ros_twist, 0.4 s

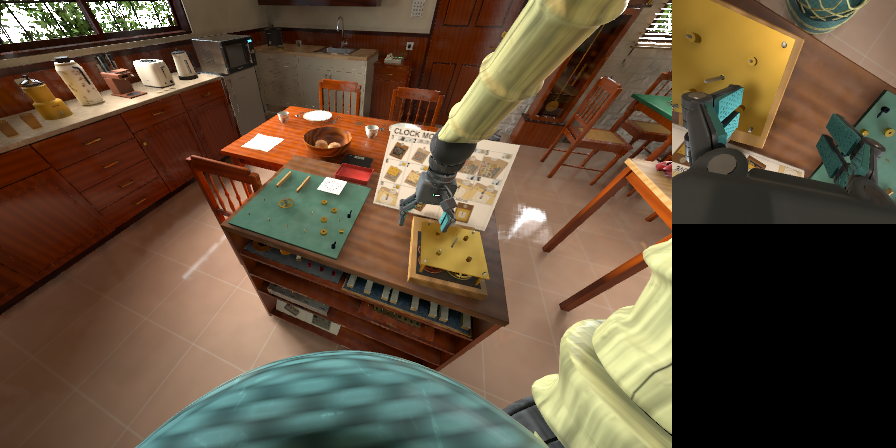R 550 -303 155, 0 1 -100, 32 95 1, 102. Base. Camera 130 -9 606, 70 -8 -71, -11 -99 0

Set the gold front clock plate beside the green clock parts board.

twist: {linear: {x: -0.149, y: -0.141, z: 0.042}, angular: {x: 0.00, y: -0.01, z: -0.13}}
gripper: {position: 0.102}
cmd_vel: {linear: {x: 0.000, y: 0.000}, angular: {z: 0.000}}
